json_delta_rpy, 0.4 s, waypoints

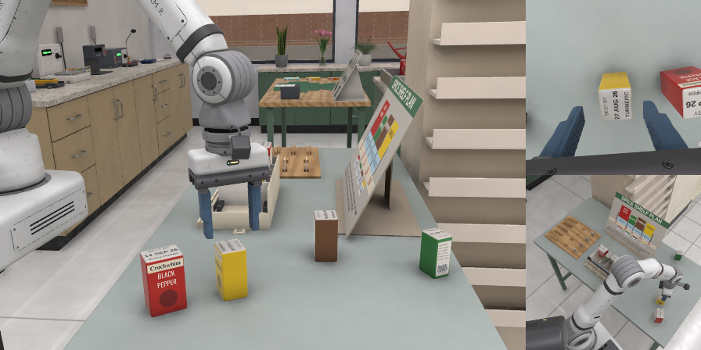R -45 -504 119, 0 0 -100, -59 81 -1, 62. Base. Camera -710 -741 418, 92 26 -30, 26 -97 -2

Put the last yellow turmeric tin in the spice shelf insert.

{"arm": {"position": {"x": 1.4, "y": 5.0, "z": -35.5}}}
